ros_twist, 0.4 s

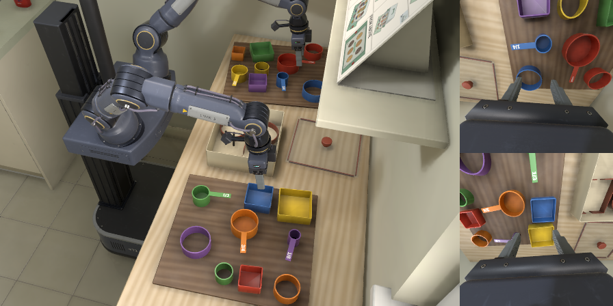R 600 -309 189, 14 1 -99, -8 100 0, 67. L 626 308 164, 16 0 -99, -4 100 0, 60. Base. Camera 688 -1044 1143, -16 63 -76, 97 25 0

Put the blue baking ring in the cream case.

right_twist: {linear: {x: 0.169, y: 0.033, z: -0.128}, angular: {x: 0.03, y: -0.14, z: 0.08}}
right_gripper: {position: 0.067}
left_twist: {linear: {x: 0.148, y: -0.033, z: -0.132}, angular: {x: 0.02, y: -0.14, z: 0.02}}
left_gripper: {position: 0.060}
cmd_vel: {linear: {x: 0.000, y: 0.000}, angular: {z: 0.000}}
